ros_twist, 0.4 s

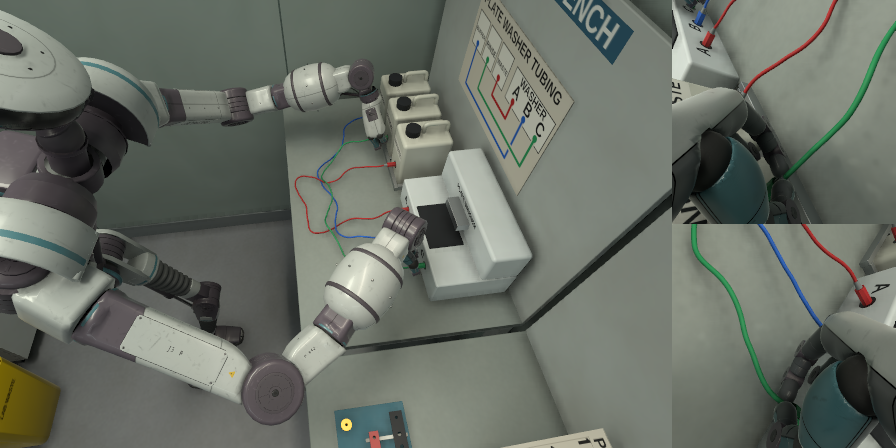R 804 12 899, 42 -34 -84, -7 91 -41, 0, tips 27 46 133, 30 67 135, 9 55 80. L 735 536 901, 34 30 -89, -17 95 25, 0, tips 26 -45 134, 29 -69 135, 9 -55 80. Base. Camera 590 -512 1894, -1 56 -83, 100 1 -1

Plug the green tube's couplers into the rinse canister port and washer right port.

right_twist: {linear: {x: -0.025, y: -0.003, z: 0.005}, angular: {x: 0.00, y: 0.00, z: 0.00}}
right_gripper: {position: 0.000}
right_thumb: {thumb_x: -0.002, thumb_y: -0.021, thumb_z: 0.011}
right_index: {index_x: -0.002, index_y: 0.022, index_z: 0.010}
right_middle: {middle_x: 0.000, middle_y: 0.000, middle_z: 0.006}
left_twist: {linear: {x: -0.015, y: -0.002, z: 0.001}, angular: {x: 0.00, y: 0.00, z: 0.00}}
left_gripper: {position: 0.000}
left_thumb: {thumb_x: -0.001, thumb_y: 0.020, thumb_z: 0.012}
left_index: {index_x: -0.002, index_y: -0.017, index_z: 0.009}
left_middle: {middle_x: 0.000, middle_y: 0.000, middle_z: 0.008}
cmd_vel: {linear: {x: 0.000, y: 0.000}, angular: {z: 0.000}}
